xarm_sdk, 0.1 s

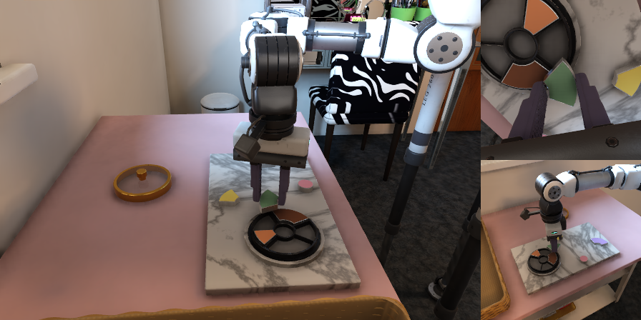R 620 247 64, -1 0 -100, 95 -31 -1, 32. Base. Camera 698 718 413, -5 -86 -51, -100 6 0
arm.set_servo_cartesian([620.1, 246.7, 63.8, -179.3, 0.3, 72.2])
arm.set_gripper_position(244)
base.move(0.0, 0.0, 0.0)

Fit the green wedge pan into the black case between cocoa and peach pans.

arm.set_servo_cartesian([626.9, 273.9, 62.8, -179.3, 0.3, 58.7])
arm.set_gripper_position(199)
base.move(0.1, 0.0, 0.0)
